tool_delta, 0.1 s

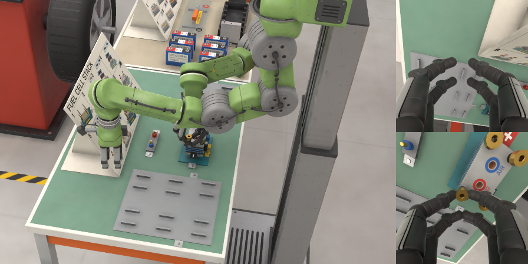R 36 1202 1278, 0 100 0, 94 0 35, 14, tips 18 -15 147, 18 16 146, -18 6 142, -18 -5 142. L -197 1168 1141, 0 100 0, -5 0 100, 17, tips 18 17 147, 18 -16 147, -18 -16 147, -18 16 147. Base. Camera 1296, 3 67 74, 100 -5 0

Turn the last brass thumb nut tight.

R500497499500500524486t500516493i500480491m500490496r500510496 L500500500500500500501t500500500i500500500m500500500r500500500 B500500500
